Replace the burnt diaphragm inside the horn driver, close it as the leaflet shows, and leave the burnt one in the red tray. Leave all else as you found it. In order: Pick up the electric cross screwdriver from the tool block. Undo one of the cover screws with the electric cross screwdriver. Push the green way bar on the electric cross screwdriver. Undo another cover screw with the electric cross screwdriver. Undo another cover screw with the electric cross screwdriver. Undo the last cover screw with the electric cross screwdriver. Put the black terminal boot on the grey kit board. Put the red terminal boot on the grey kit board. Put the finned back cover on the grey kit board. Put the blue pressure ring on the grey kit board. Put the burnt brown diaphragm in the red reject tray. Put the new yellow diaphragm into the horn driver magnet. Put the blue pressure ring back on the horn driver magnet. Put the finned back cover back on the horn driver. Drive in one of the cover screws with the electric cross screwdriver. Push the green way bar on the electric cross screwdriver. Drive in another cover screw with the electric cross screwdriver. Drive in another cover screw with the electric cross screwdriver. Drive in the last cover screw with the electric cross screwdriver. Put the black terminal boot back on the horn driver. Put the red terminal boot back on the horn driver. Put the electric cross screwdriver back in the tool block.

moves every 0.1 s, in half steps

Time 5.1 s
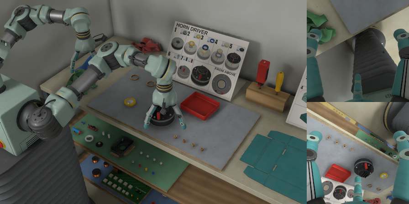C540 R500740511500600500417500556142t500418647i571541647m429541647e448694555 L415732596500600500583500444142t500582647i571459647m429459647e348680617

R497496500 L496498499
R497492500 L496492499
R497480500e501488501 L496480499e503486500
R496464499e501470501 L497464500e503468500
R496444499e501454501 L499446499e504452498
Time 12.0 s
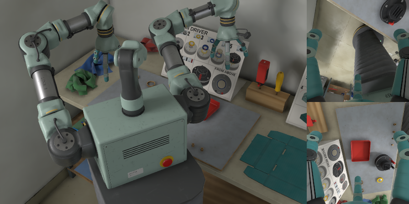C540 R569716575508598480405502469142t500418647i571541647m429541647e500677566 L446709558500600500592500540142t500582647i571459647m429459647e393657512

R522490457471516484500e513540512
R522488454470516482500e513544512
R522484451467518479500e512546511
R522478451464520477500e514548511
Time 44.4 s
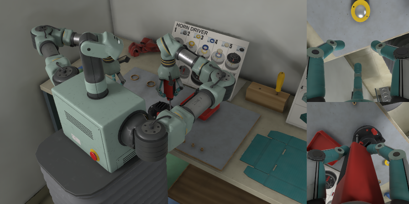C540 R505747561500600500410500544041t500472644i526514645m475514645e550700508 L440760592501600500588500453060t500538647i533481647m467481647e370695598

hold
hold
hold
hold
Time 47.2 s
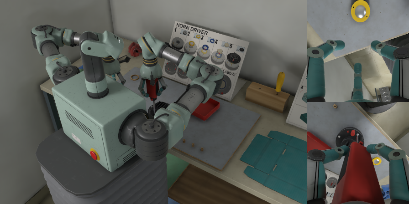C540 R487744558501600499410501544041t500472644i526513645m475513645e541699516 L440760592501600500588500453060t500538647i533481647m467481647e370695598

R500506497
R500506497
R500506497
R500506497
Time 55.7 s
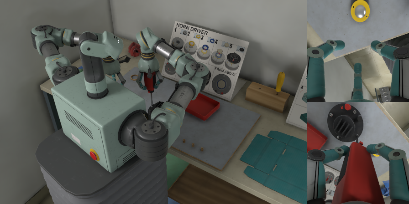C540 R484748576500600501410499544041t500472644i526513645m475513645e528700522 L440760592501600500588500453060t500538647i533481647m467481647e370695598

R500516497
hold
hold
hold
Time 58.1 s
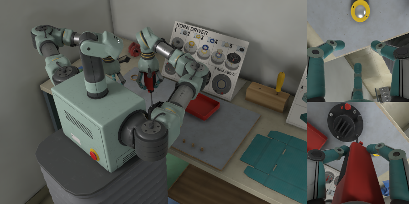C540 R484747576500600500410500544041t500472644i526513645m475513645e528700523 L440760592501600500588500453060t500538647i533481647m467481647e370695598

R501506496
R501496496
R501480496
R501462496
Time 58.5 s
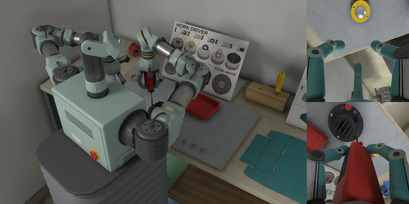C540 R484747576500600500410500544041t500472644i526513645m475513645e529699522 L440760592500600500588500453060t500538647i533481647m467481647e370695598

R503432497
R511412497
R535404501
R564416506
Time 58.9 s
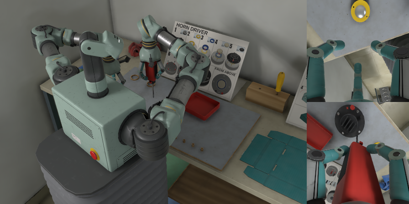C540 R487733577500600500410500544041t500472644i526513645m475513645e529690522 L440760592501600500588499453060t500538647i533481647m467481647e370695598

R584464511
R589516511
R568556507
R541570503
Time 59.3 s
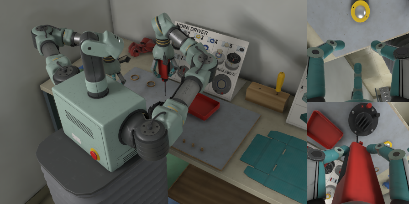C540 R501736579499600500410499544041t500472644i526513645m475513645e535688519 L440760592500600500588500453060t500538647i533481647m467481647e370695598

R516562498
R504546496
hold
R498508496
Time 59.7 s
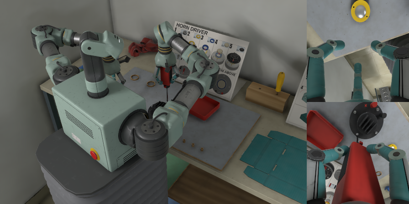C540 R502744579500600500410500544041t500472644i526513645m475513645e537695518 L440760592501600500588499453060t500538647i533481647m467481647e370695598

R500498497
hold
hold
hold
R498502496
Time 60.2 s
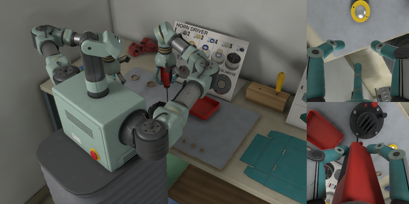C540 R502744579500600500410500544041t500472644i526513645m475513645e537695518 L440760592500600500588500453060t500538647i533481647m467481647e370695598

R498508496
R500512497
R500512497
R500510497
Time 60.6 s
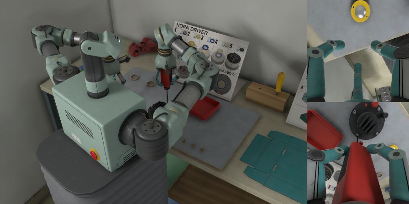C540 R502747579500600500410500544041t500472644i526513645m475513645e537696518 L440760592500600500588500453060t500538647i533481647m467481647e370695598

R498510496
R498510496
R501510496
R501510496
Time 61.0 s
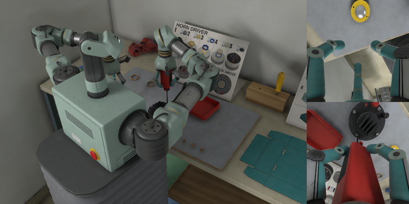C540 R502748579500600500410500544041t500472644i526513645m475513645e537698518 L440760592501600500588500453060t500538647i533481647m467481647e370695598

R501512496499500501500
R500514497
hold
hold
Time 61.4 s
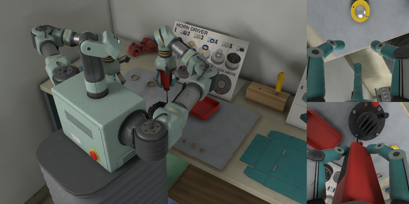C540 R502748579499600500410499544041t500472644i526513645m475513645e537698518 L440760592501600500588500453060t500538647i533481647m467481647e370695598

hold
hold
R501514496
hold
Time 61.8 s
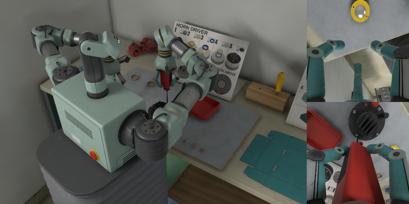C540 R502748579500600500410500544041t500472644i526513645m475513645e536698518 L440760592501600500588500453060t500538647i533481647m467481647e370695598

hold
R501516496
hold
hold
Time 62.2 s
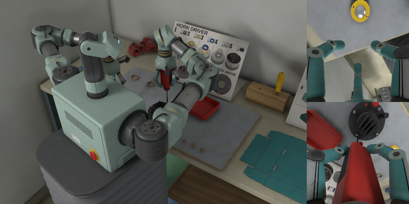C540 R502748579500600500410500544041t500472644i526513645m475513645e536698518 L440760592501600500588500453060t500538647i533481647m467481647e370695598

hold
hold
hold
hold
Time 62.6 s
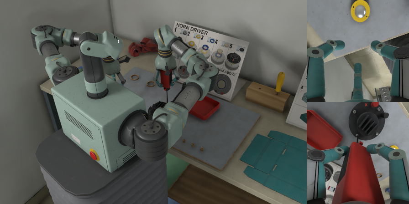C540 R502748579500600500410500544041t500472644i526513644m475513645e536697518 L440760592501600500588500453060t500538647i533481647m467481647e370695598

hold
R501516496
hold
hold
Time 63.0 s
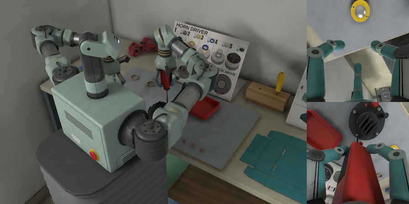C540 R502747579499600500410500544041t500472644i526513644m475513645e536697518 L440760592501600500588500453060t500538647i533481647m467481647e370695598

hold
hold
hold
R501516496
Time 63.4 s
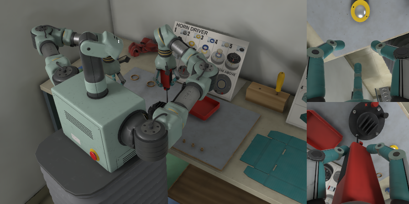C540 R502747579499600500410499544041t500472644i526513644m475513645e536697518 L440760592501600500588500453060t500538647i533481647m467481647e370695598

hold
hold
hold
hold
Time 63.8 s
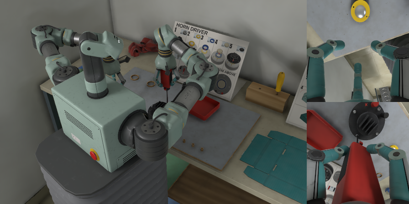C540 R502747580499600500410499544041t500472644i526513645m475513645e536697518 L440760592501600500588500453060t500538647i533481647m467481647e370695598

hold
hold
hold
hold
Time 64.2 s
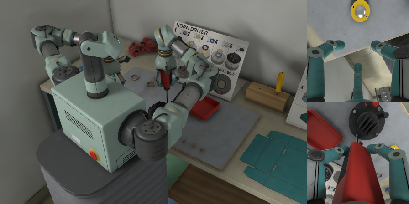C540 R502747579499600500410499544041t500472644i526513645m475513645e537697518 L440760592501600500588500453060t500538647i533481647m467481647e370695598

hold
hold
hold
hold
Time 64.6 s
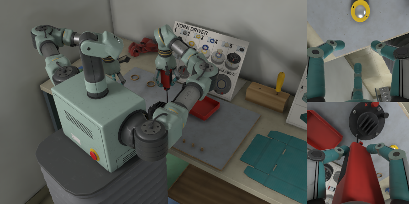C540 R502747579499600500410499544041t500472644i526513645m475513645e537697518 L440760592501600500588500453060t500538647i533481647m467481647e370695598

hold
hold
hold
L513500490t500495500i496502500m504502500
